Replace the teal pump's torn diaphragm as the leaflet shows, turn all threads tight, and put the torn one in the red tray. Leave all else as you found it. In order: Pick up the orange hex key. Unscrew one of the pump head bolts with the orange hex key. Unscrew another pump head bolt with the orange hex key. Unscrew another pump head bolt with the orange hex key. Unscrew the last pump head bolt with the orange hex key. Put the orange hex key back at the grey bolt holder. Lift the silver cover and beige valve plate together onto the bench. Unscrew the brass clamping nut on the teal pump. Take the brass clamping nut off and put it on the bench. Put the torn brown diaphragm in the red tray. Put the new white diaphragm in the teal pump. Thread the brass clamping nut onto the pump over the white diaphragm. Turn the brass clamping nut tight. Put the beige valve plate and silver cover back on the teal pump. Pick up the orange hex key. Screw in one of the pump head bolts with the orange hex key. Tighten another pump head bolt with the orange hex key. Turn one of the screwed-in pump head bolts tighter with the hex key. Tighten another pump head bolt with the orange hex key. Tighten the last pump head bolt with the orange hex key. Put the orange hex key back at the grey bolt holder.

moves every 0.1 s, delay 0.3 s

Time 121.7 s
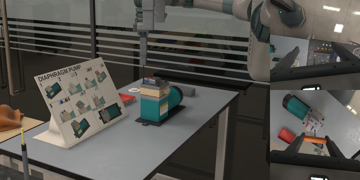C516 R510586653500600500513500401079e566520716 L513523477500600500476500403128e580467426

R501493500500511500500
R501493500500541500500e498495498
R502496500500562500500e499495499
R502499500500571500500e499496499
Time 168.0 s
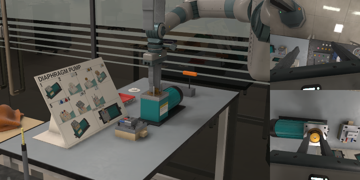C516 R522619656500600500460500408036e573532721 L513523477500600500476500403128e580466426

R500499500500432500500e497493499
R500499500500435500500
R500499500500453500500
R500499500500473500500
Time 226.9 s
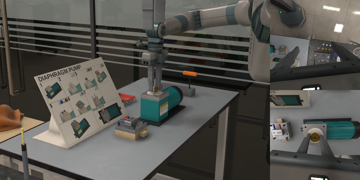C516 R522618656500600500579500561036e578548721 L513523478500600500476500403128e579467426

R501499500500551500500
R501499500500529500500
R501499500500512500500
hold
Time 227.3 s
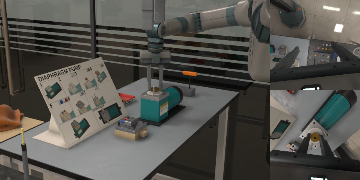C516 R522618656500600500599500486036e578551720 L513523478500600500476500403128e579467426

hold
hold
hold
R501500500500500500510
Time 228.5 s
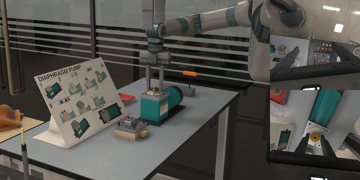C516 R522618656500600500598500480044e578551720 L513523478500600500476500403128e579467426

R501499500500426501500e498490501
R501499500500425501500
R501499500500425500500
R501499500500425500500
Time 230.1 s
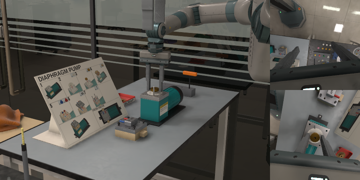C516 R522618656500600500401500510044e576540721 L513523478500600500476500403128e579467426

R502499500500425500500
R501499500500425500500e497493499
R501499501500425500500
R501499500501425500500
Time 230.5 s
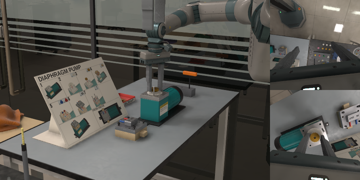C516 R522618656500600500424500434044e575538721 L513523478500600500476500403128e579467426

R501499500500425500500
R501499500500425500500e497493499
R501499501500426500500
R501499501500438501500
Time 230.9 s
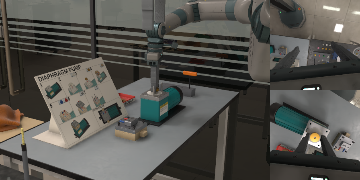C516 R522618656500600500497500400044e575536721 L513523478500600500476500403128e579467426

R501499500500460501500
R501499500500480500500
R501499500
hold
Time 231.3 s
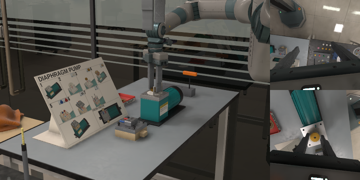C516 R522618656500600500563500422044e575534721 L513523478500600500476500403128e579467426

hold
hold
R501499500500500501460
R501499500500500501460
R501499500500500500463
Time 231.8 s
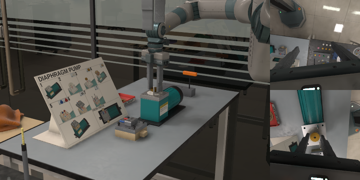C516 R522618656500600500567500426044e574534721 L513523478500600500476500403128e579467426

hold
R502499500500504500500
R502499500500523500500e500501500
R502499500500545500500
R502499500500563500500
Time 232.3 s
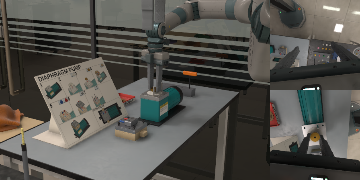C516 R522618656500600500567500426036e574534721 L513523478500600500476500403128e579467426

R502500500500571500500e500504500
R502499500500574500500
R502499500500575500500
R502499499500575500500
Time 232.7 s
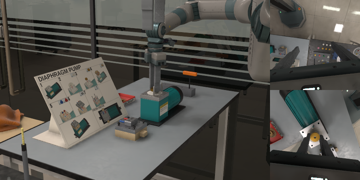C516 R522618656500600500517500401036e575536721 L512523478500600500476500403128e579467426

R502499499500575500500
R502499499500575500500e501507500
R502499499499575500500
R502499499499575500500
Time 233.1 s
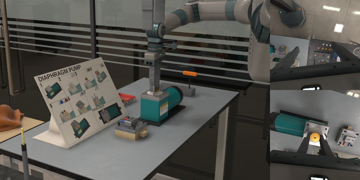C516 R522618656500600500439500420036e575538721 L512523478500600500476500403128e580467426

R502499499499575500500e502508500
R502499499500575501500
R501499499500575501500
R501500499500575501500e500507499
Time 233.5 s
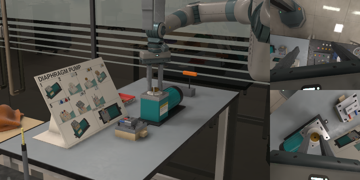C516 R522618656500600500400500490036e576540721 L513523478500600500476500403128e579467426

R501500499499575501500
R501499499499575501500
R501499499500575501500
R501499499500575501500e500507499
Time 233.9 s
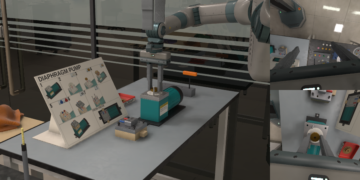C516 R522618656500600501425500566036e576542721 L513523478500600500476500403128e579467426

R501499499500575501500
R501499499500575501500
R501499500500575501500
R501499500500575500500e501508499
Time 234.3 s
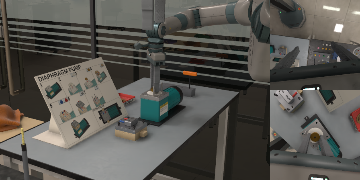C516 R522618656500600500498500600036e577545721 L513523478500600500476500403128e579467426

R501499500499575500500
R501500500499575500500
R501500500499575501500e501509498
R501499500499575501500
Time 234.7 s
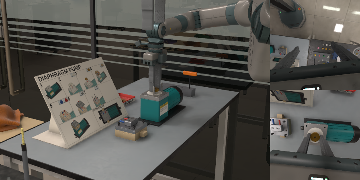C516 R522618656500600501572500569036e577547720 L513523478500600500476500403128e579467426

R501499500500571501500
R501499500500552501500
hold
R502499500500512501500
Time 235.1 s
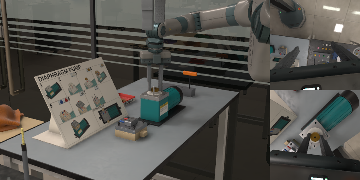C516 R522618656500600500600500495036e578550720 L512523478500600500476500403128e579467426

hold
hold
hold
hold
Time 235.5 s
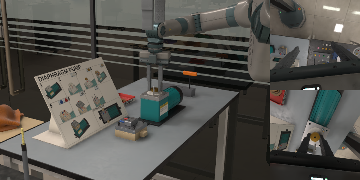C516 R522618656500600500595500469036e578551720 L512523478500600500476500403128e579467426

R502499500500500501510
R502499500500500501508
hold
hold
R500500501500487500500
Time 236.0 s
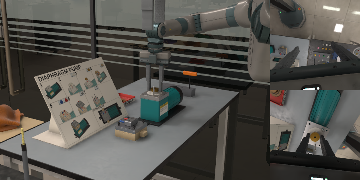C516 R522618656500600500595500469044e578551720 L513523478500600500476500403128e579467426

R500500501500465500500e497492500
R501500501500444500500
R501499500500432500500
R501499500500428500500
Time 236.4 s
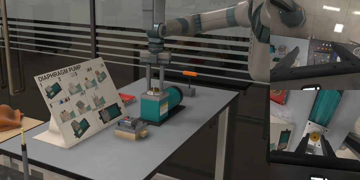C516 R522618656500600500598500481044e578551720 L513523478500600500476500403128e579467426

R501499500500426500500
R501499500501426500500e497490501
R501499500500425500500
R501498500500425500500
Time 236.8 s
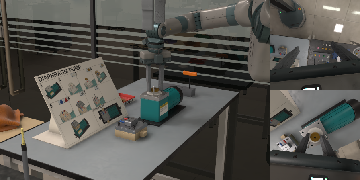C516 R522618656500600500584500554044e577548720 L513523478500600500476500403128e579467426

R502499500500425500500
R501499501500425501500e499491501
R501500501500425500500
R501499501500426500500
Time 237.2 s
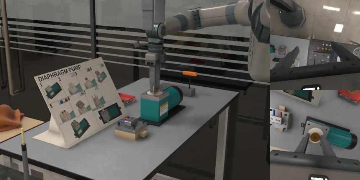C516 R522618656500600500518500598044e577545721 L513523478500600500476500403128e579467426

R501499500500426500500
R501499500500426500500
R501500500500425500500e497490500
R501499500500425500500
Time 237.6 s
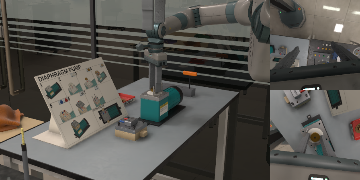C516 R522618656500600500440500580044e576543721 L513523478500600500476500403128e579467426

R501499500500425500500
R502499500500425500500
R501499500500425500500
R501499500500425500500
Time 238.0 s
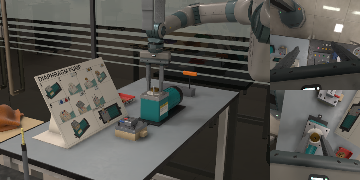C516 R522618656500600500401500511044e576540721 L513523478500600500476500403128e579467426

R501499501500426500500e497492499
R501499500500426500500
R501499501501426500500
R501500500501425500500
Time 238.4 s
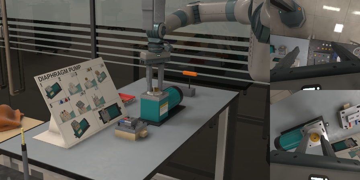C516 R522618656500600500425500434044e575538721 L513523478500600500476500403128e579467426

R501500500500425500500e497493499
R501500500500425500500
R501499501500425500500
R501499501500437500500
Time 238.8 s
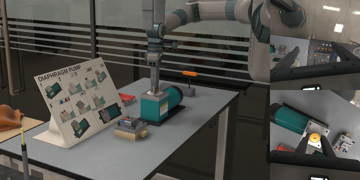C516 R522618656500600500497500400044e575536721 L513523478500600500476500403128e579467426

R502499500500459500500
R501499500
hold
hold
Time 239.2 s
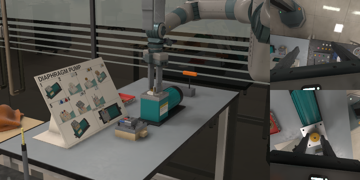C516 R522618656500600500563500422044e575534721 L513523478500600500476500403128e579467426

hold
R501499500500500501460
R501499500500500501460
R502499500500500500490
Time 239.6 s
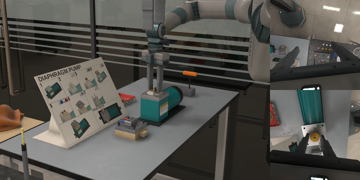C516 R522618656500600500567500426044e574534721 L513523478500600500476500403128e579467426

R502499500500500500490
R502499500500504500490
R502499500500523500500e498498499
R502499500500545500500
R502499500500563500500
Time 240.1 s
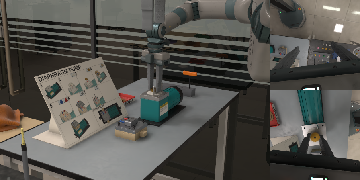C516 R522618656500600500567500426036e575534721 L512523478500600500476500403128e579467426

R502499500500571500500
R502499500500574500500
R502499500500575500500
R502499500500575500500e501506500
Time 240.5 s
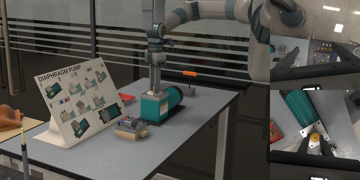C516 R522618656500600500517500401036e575535721 L512523478500600500476500403128e580467426

R502499499499576500500
R502499499499575500500
R502499499499575501500
R502499499499575501500e502507500
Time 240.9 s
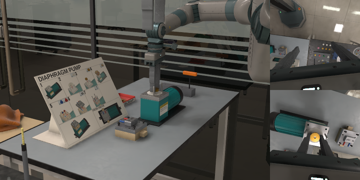C516 R522618656500600501440500420036e575537721 L512523478500600500476500403128e580467426

R502499499499576501500
R502499499499576501500
R502499499499575501500
R502499499500575501500e501506500
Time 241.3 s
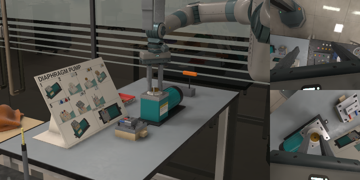C516 R522618656500600501400500490036e576540721 L512523478500600500476500403128e580467426

R501499499500575501500
R501499499500575501500
R501499499500575501500
R501499500500575501500
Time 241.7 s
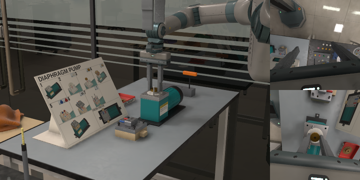C516 R522619656500600500425500566036e576542721 L512523478500600500476500403128e580467426

R501499500500575501500e501508499
R501499500500576501500
R501499500500575501500
R501499500500575500500e501508499
